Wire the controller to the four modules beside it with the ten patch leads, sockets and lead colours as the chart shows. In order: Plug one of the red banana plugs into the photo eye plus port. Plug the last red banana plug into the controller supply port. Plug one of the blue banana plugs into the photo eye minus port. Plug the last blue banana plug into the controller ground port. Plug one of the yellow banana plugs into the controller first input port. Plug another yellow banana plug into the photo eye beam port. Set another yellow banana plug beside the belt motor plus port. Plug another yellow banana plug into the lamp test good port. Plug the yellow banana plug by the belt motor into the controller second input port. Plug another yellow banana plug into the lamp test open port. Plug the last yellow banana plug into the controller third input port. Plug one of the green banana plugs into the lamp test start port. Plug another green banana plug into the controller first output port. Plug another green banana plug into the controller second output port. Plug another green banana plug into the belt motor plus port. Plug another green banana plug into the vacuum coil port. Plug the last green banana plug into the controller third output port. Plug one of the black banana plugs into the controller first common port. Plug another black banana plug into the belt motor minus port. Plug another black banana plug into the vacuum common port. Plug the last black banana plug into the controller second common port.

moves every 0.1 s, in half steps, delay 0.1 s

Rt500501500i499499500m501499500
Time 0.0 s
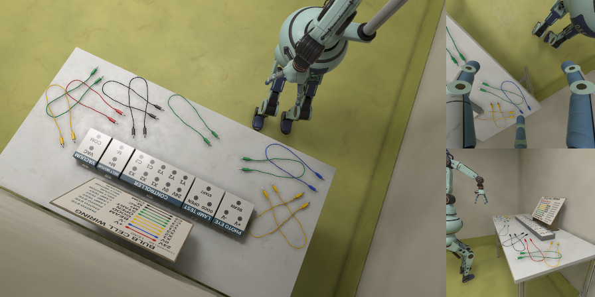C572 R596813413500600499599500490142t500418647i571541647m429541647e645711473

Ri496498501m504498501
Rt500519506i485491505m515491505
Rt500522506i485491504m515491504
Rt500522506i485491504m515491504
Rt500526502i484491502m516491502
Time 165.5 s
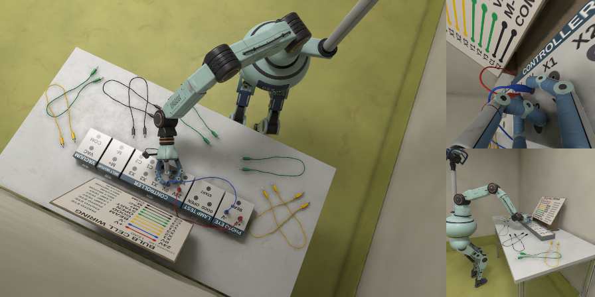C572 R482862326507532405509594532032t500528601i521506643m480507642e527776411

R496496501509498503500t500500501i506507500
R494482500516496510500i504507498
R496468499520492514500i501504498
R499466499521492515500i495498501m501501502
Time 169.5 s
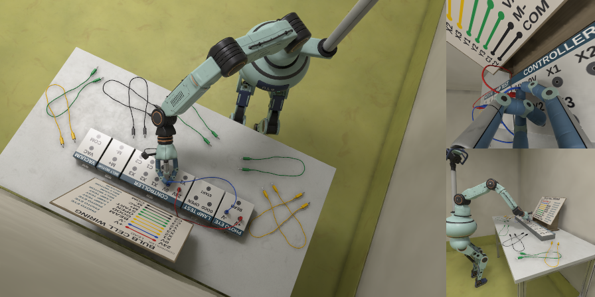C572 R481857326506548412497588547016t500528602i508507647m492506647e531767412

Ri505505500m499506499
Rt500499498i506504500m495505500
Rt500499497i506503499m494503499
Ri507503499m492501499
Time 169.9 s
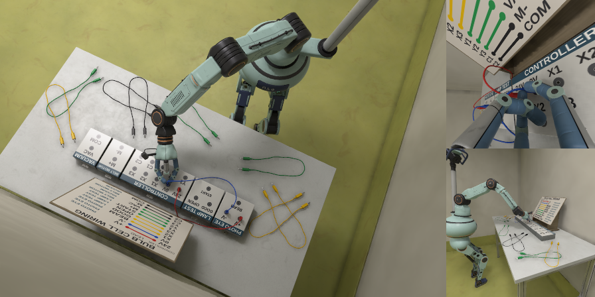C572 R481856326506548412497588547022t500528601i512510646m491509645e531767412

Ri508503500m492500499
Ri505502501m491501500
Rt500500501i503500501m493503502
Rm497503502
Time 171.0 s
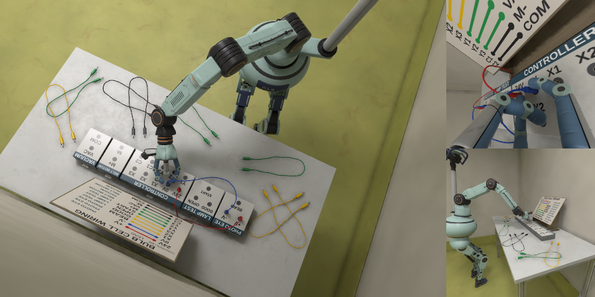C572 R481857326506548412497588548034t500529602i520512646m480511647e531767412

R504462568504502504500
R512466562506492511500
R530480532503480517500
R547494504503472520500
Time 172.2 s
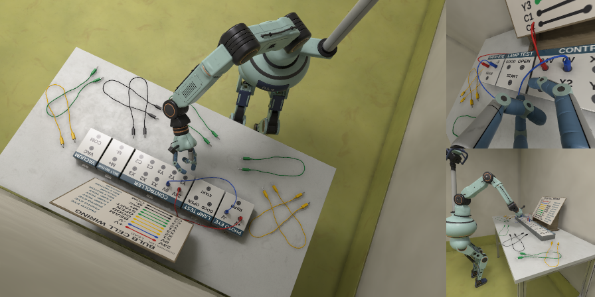C572 R504850336525554420446577535034t500529602i520512646m480511647e539752415

R544504487495466520500
R544504487493468518500
R542504488492468520500
R541502487492468520500
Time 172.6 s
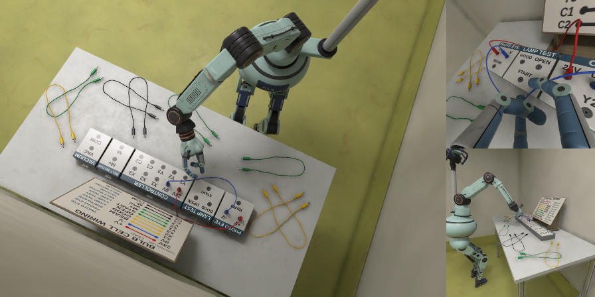C572 R514851333536555425429568516034t500529602i520512646m480511647e541752412

R541502487492468517500
R539504488492468517500
R539504488490468519500
R539504488489468517500
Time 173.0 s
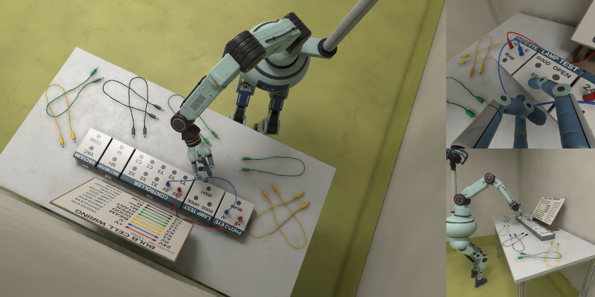C572 R524852330545557431418557493034t500529602i520512646m480511647e543753409

R539504488487468516500
R538504487487468516500
R538504487489468517500
R538504487487468516500
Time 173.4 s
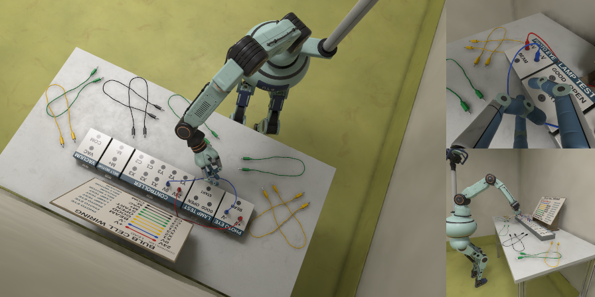C572 R534853327554558439416542465034t500529602i520512646m480511647e546755405

R535502487486468514500
R537502488487468516500
R537504488486468514500
R538504487486468514500
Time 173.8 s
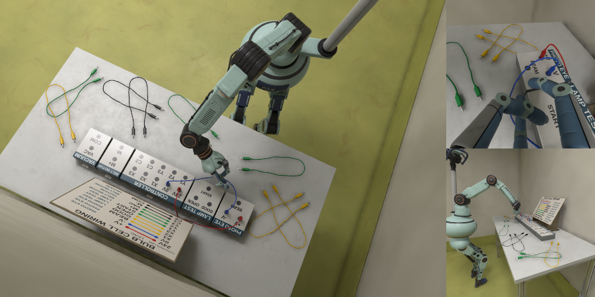C572 R541853325560559446422529445034t500529602i520512646m480511647e548756402

R534504488486468514500
R535502487485468513500
R537504488485468513500
R534504488485470513500
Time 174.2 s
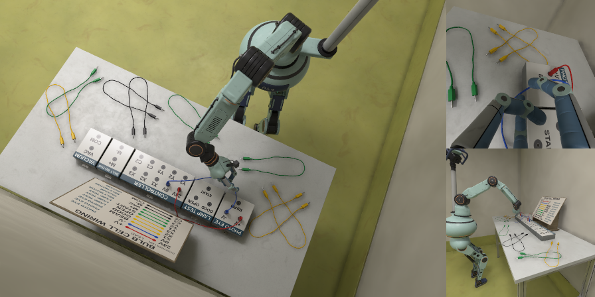C572 R549854323566560455436514425034t500529602i520512646m480511647e551758399

R521502493490482507500
hold
hold
hold
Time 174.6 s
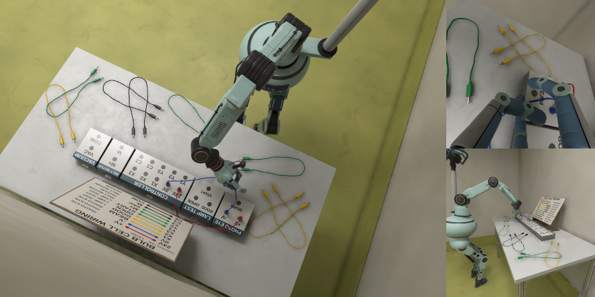C572 R555855321568561460447505415034t500529602i520512646m480511647e553759397

R514502494493486504500
R530502490486472509500
R537504488483468512500
R537504488483468512500
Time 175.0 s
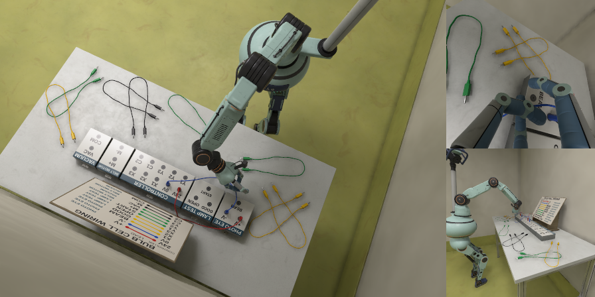C572 R558855320570562464456498410034t500529602i520512646m480511647e554760395

R537504488483468512500
R537504488483468512500
R535502487483468509500
R535502487483468509500
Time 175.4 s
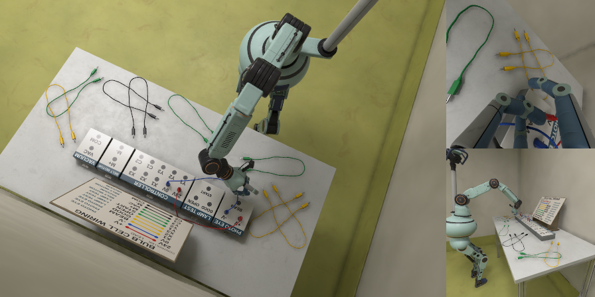C572 R566856318572564473480483404034t500529602i520512646m480511647e558762392

R537504488483468509500
R538504487482468507500
R537504488482466507500
R537504488482468507500
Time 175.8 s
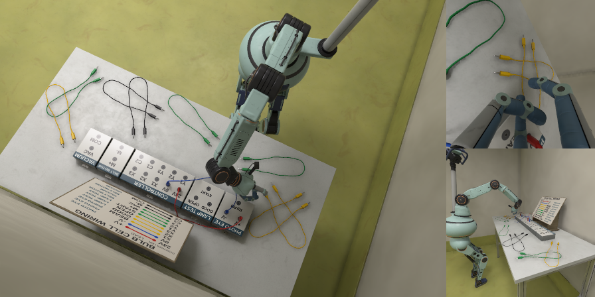C572 R574857315573566483505469405034t500529602i520512646m480511647e562765388

R537504488482468507500
R537504488482468507500
R537504485482468507500
R537504485483468506500
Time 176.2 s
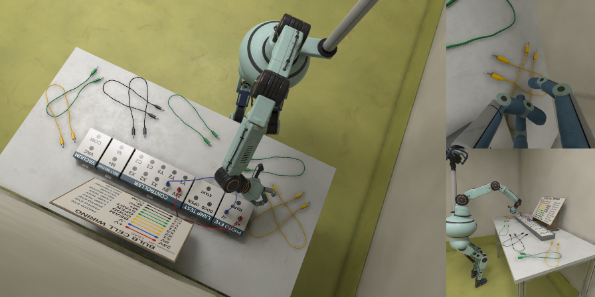C572 R582858313572569492530458415034t500529602i520512646m480511647e567768385

R539504488483466506500
R539504488482468504500
R538502487482468504500
R538504487482468504500
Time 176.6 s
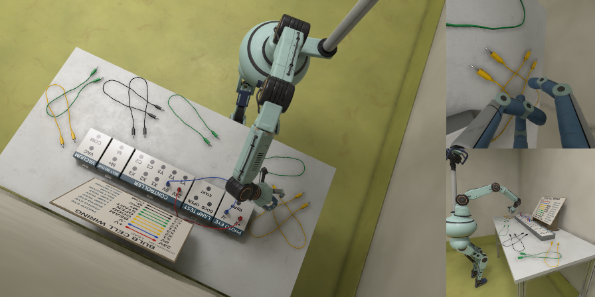C572 R591858311570571500552449432034t500529602i520512646m480511647e572771382

R539506488482466504500
R539504488482466504500
R539504485482468504500
R541504487483468503500
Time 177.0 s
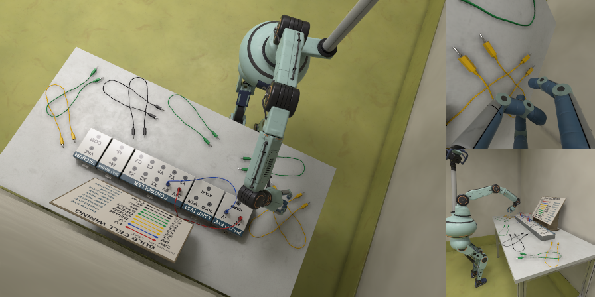C572 R599859308567574508569443455034t500529602i520512646m480511647e577775379

R541504487482468502500
R542506485480466503500
R544506487482466502500
R544506487482468502500
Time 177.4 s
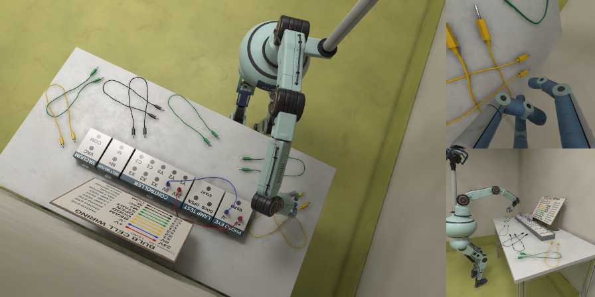C572 R609861305561578514579440486034t500529602i520512646m480511647e585781375

R544506487483468503500
R544508487482468504500
R544512487482468502500
R541516487483468500500
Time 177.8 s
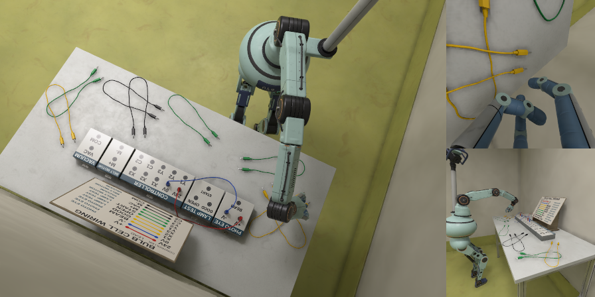C572 R618862303556581517581442510034t500529602i520512646m480511647e590785374

R523530491489480500500
R508540497496492501500
R500528500500498500500
hold
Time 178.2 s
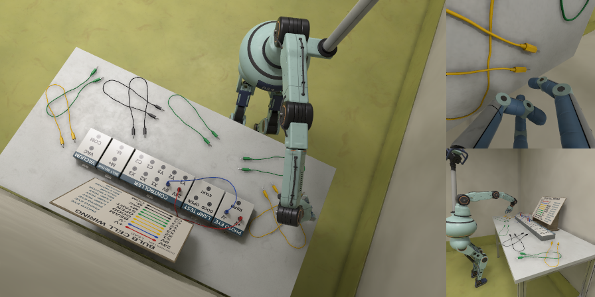C572 R623868301553583519578444528034t500529602i520512646m480511647e594793372

hold
hold
R503500506499488504500
R504500513496476507500
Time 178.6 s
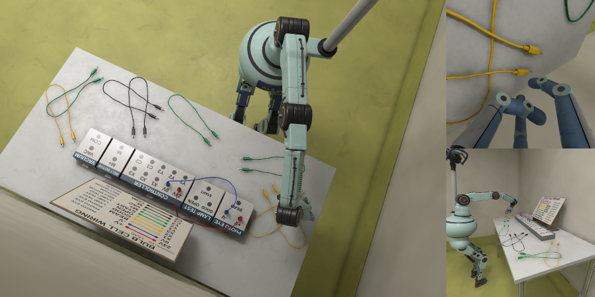C572 R623869301553583520578444528034t500529602i520512646m480511647e594795372

R507502515496472507500
R506502514496474507500
R503500508497484506500
R500498503500494503500
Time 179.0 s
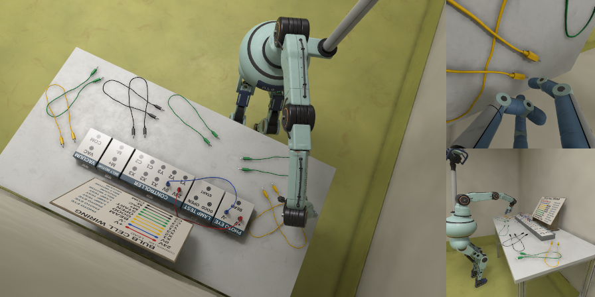C572 R624870304544586526574449544034t500529602i520512646m480511647e597795372

hold
R500502500
R501504501
R500522503
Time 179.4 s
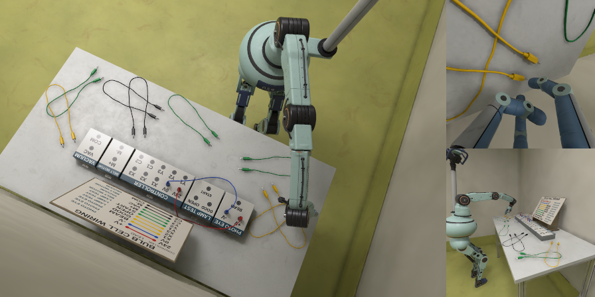C572 R624870304542586527573450546034t500529602i520512646m480511647e598796372

R500540503
R499542501
R499530501
R499516501
